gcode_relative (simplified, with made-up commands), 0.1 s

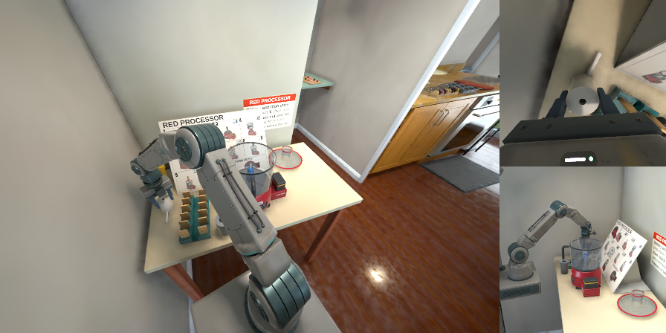R 599 230 57, 0 0 -100, 32 -95 0, 54. Base. Camera -3 110 684, 66 -36 -66, -48 -88 0

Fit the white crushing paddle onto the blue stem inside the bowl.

G91 G1 X0.4 Y-1.1 Z15.1 A0.0 B0.0 C-2.0 S45.9
